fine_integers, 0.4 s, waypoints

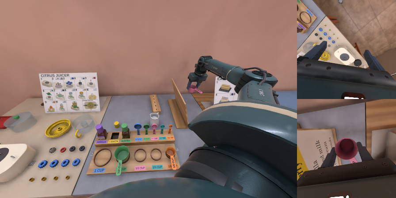R 383 -723 176, 17 -11 -98, -52 -85 0, 60. L 420 332 401, -1 0 -100, 0 100 0, 110. Base. Head -40 38. Camera 96 -55 565, 61 -50 -61, -64 -77 0
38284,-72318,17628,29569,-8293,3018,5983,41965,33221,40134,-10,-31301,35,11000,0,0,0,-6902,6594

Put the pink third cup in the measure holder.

39473,-66129,31365,29171,-9377,2913,4992,41981,33227,40131,-11,-31302,44,11000,-15,2,-1,-6888,6594
